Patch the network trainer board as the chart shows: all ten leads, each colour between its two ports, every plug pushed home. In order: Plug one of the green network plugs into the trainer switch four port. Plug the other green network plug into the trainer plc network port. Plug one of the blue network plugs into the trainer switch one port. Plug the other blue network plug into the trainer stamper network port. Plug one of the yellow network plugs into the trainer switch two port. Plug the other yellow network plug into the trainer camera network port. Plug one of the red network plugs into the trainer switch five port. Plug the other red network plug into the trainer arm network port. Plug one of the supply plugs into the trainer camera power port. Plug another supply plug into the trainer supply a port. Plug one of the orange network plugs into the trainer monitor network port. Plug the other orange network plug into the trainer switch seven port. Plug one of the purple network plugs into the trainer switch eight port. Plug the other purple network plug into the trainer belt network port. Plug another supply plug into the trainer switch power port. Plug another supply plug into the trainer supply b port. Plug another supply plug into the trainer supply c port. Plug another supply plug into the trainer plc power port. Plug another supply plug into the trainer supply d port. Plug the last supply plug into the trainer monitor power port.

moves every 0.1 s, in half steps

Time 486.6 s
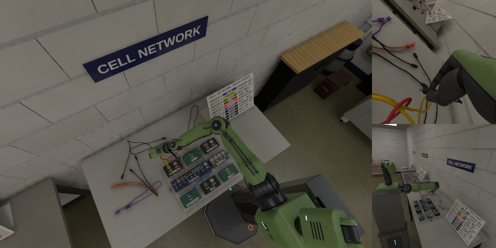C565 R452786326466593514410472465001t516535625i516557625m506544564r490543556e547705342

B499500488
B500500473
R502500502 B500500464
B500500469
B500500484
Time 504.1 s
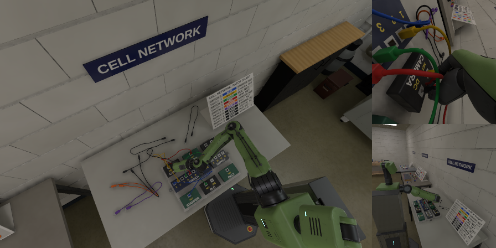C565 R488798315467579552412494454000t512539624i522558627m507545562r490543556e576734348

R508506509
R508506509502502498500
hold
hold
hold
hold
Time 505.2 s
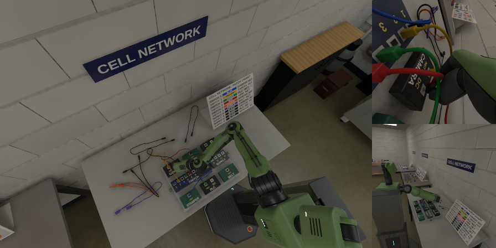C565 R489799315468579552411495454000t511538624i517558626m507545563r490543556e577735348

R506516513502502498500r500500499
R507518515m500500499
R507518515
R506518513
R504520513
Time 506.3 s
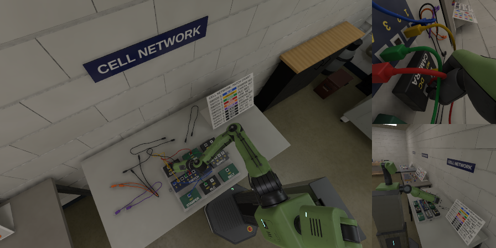C565 R489801315468579552411495454000t510539623i516559626m507545562r490543555e578738347

hold
hold
R501506506
R500500500500500500500
R500498498500500500500
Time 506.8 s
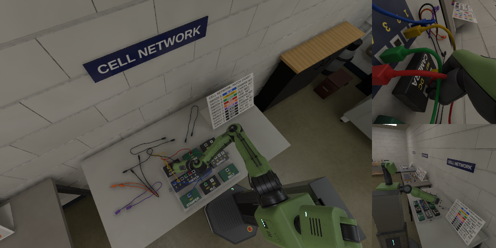C565 R488800315468579552411494454000t510539624i516558626m507545562r490543555e579739347

R502498500
R502502502
R502504502t508530485i506466482
R504502501t509533483i507463479
R502500502t509532484i507464480
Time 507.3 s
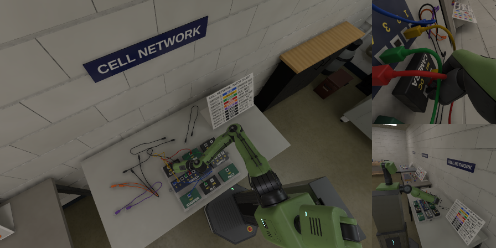C565 R488800315468579552411495454000t510539624i516558626m507545562r490543555e579740346

Rt507524490i505472487m500500502r500499502
Rt505506497i501490495m500499507r500499505
Rt504493501i499503499m500500507r500499507
Rt505492500i500505499m499499508r500500507
Rt504492501i499505500r500499505
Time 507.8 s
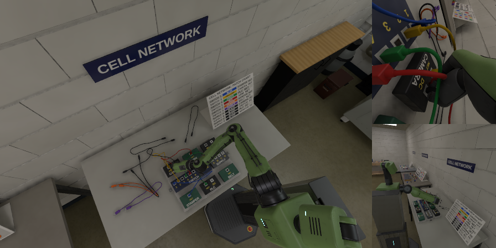C565 R489801315469579552411495455004t514533624i515561625m507544570r490542563e579739347

Rt503494500m500499504r500499504
Rm500500502r500499502
Ri500500501
Rt499500500i500499500
Rt499507499i501494498m500500499r500500499
Rt499512498i501490497m500500497r500500497
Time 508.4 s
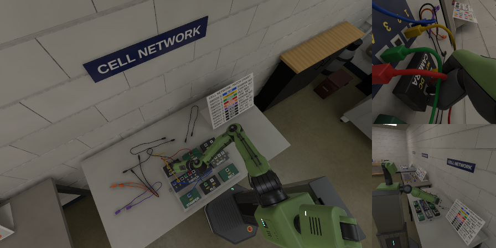C565 R489800315469579552411495455009t516529624i515562625m506544574r490541566e579739347

Rt500512497i501490497
Rt500505499i501494498m500500497r500500497
Rt500501500i501497499m500500497r500500497
R503488495t500495502i500502501m500500497r500500497
R506476489502500502500m500500499r500501499
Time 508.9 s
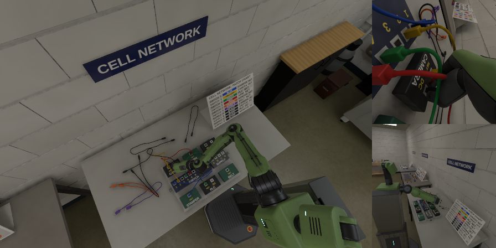C565 R489800315468579552411495455002t515535623i516560625m506544569r490541561e578738347

R505460485507498503500m500500501r500500502
R504444485511498504500t499500500i500499500m500500503r500500503
R500430488519496505500t499500500i499500500m500499504r500499505
R498418490525496506500t500499500i500501500
R500408490530496509500t500494500i499507500m500500502
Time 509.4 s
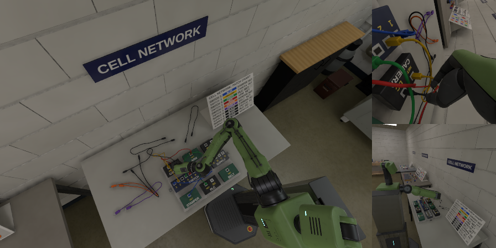C565 R489783312464570562413498452005t515532625i515561625m506543573r490540566e570726350

R502402489532496511500m500501502
R495416495519502513500
R482442503501512516500
R471472511484516515500
R468496514474518515500
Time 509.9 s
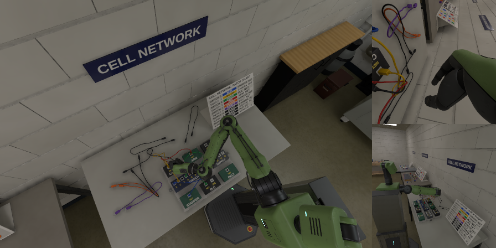C565 R486765311460560570410491457014t515526624i515568625m506544575r490540566e564718350

R466504514472518513500
R466506514470518513500
R466506514470516513500
R466506514470516513500
R466506514470518513500
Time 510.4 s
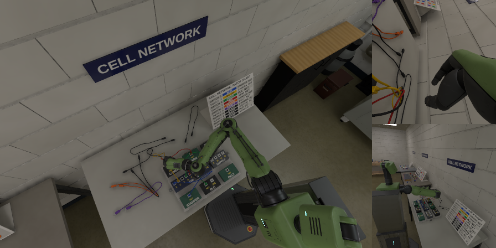C565 R477767315463573557407471477014t515526624i515568625m506544575r490540566e566726348

R466508514470518513500
R466508514470516513500
R466506516470516513500
R468506514470516513500
R468508514470518513500
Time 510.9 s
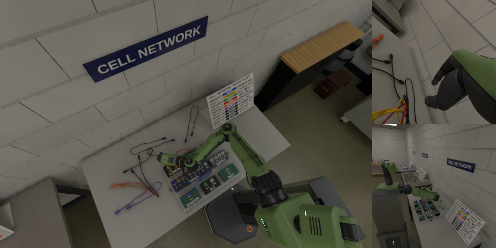C565 R468770318461583541410456503015t515526624i515568625m506544575r490540566e567736345

R468508516470518513500
R466508514470516513500
R477504510479512510500
R490500504
hold
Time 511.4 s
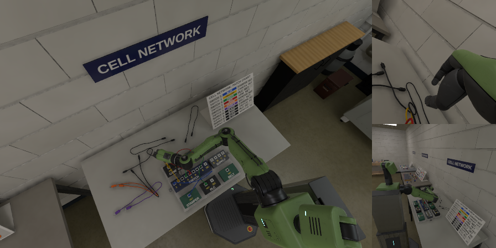C565 R461773320458587527416452524015t515526624i515568625m506544575r490540566e565742342

R502498500500500500500
hold
hold
R500494500
R500486500e500486500
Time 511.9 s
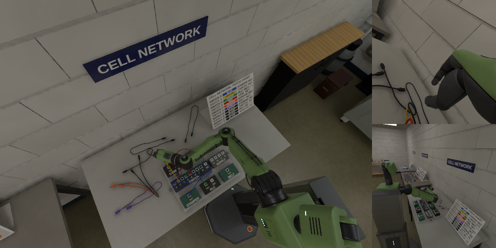C565 R461772320458586527416451524015t515526624i515568625m506544575r490540566e565742342

R500484500e500482500
R500488500
hold
hold
hold
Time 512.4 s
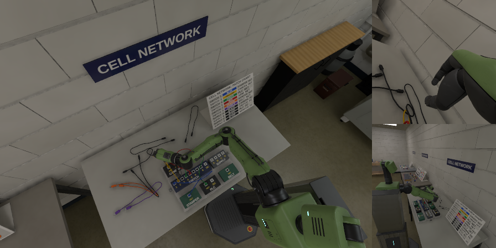C565 R461770320458587527416452524015t515526624i515568625m506544575r490540566e566739342

hold
B501500500
B508500500
B522500500
B537500500
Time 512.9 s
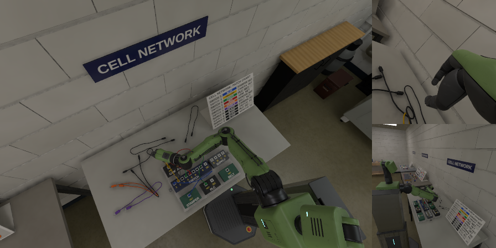C565 R458769320457586527416451524015t515526624i515568625m506544575r490540566e562739340

B547500500
B551500500
B548500500
B537500500
B522500500
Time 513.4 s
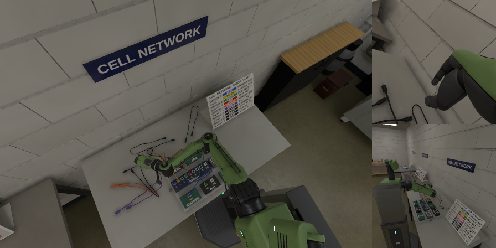C565 R433770311458587528416452524015t515526624i515568625m506544575r490540566e538739333

hold
hold
hold
hold
hold
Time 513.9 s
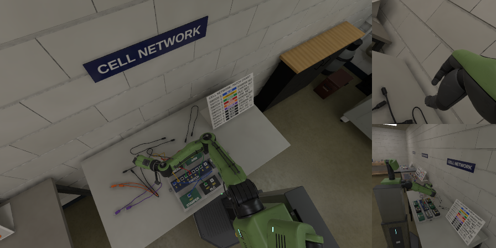C565 R433770311458586527416451524015t515526624i515568625m506544575r490540566e537739332

hold
hold
hold
R490514502486508502500
R479530506473514507500
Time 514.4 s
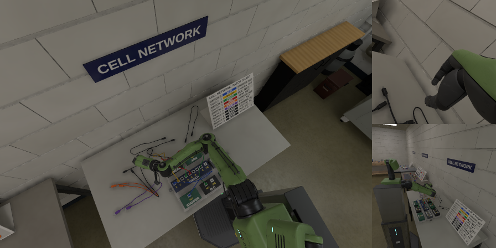C565 R432771311458587525417452528015t515526624i515568625m506544575r490540566e536741331

R477536506467516508500
R479534506467518508500
R478534504467518508500
R478534502467518508500
R478534500467518508500
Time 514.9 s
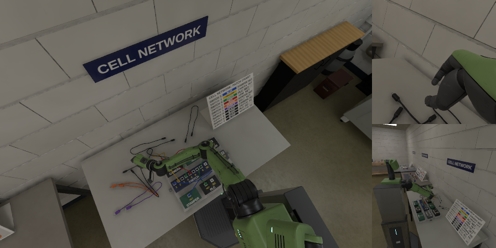C565 R425781311454589505427459555015t515526624i515568625m506544575r490540566e535751323

R478536502469518507500
R478536502469518507500
R476536500469518507500
R477536498467520508500
R477536498467520508500
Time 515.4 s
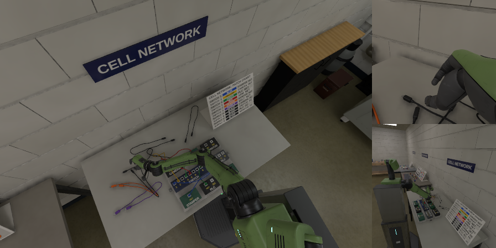C565 R418792310447584487441475577015t515526624i515568625m506544575r490540566e531759314

R477538498469520507500
R477538498469518507500
R479536498471518507500
R481532497473516507500
R489520496484510503500
